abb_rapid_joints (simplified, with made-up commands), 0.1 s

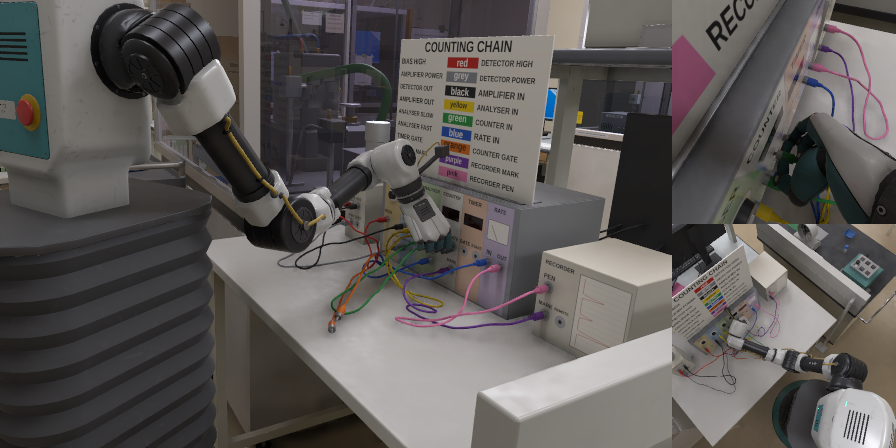R joints 32 6 75 -18 -90 126, 588 -354 892, 60 12 -79, -39 -82 -42, 1, tips 17 35 106, 18 58 108, 6 45 63, -10 43 56, -22 42 51. Torso joints 380. Base. Camera -536 -775 1266, 82 50 -27, 52 -85 3
MoveAbsJ [32.1,5.7,75.2,-17.8,-90.1,126.0], v10, fine, tool0;
g_MoveTo 0.9;
Set_thumb [17.4,35.4,105.6];
Set_index [18.3,58.0,108.2];
Set_middle [6.4,44.6,62.8];
Set_ring [-9.9,43.1,55.7];
Set_little [-22.1,42.0,50.6];
Set_torso [380.2];
Set_base [0.0,0.0,0.0];

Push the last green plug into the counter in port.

MoveAbsJ [33.6,5.8,73.1,-17.8,-89.0,126.0], v100, fine, tool0;
g_MoveTo 0.0;
Set_thumb [21.0,54.6,94.3];
Set_index [23.4,37.6,94.0];
Set_middle [6.4,44.7,62.8];
Set_ring [-10.8,43.0,55.0];
Set_little [-21.4,41.1,51.2];
Set_base [0.0,0.1,0.0];
